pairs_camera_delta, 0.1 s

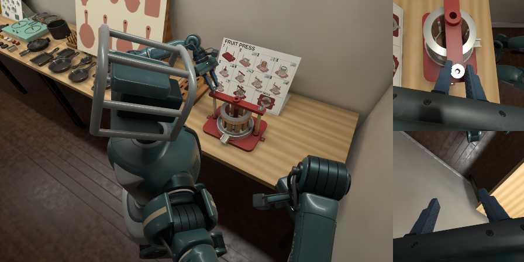R 212 203 512, 8 63 78, -29 -73 62, 69. L 81 -205 1027, 45 83 34, -74 56 -38, 23. Base. Camera 896, -8 -64 -77

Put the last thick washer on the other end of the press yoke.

L: position x=-1 y=+4 z=+6 grip=-23 | base forward=+0 left=+0 turn_left=+0.0
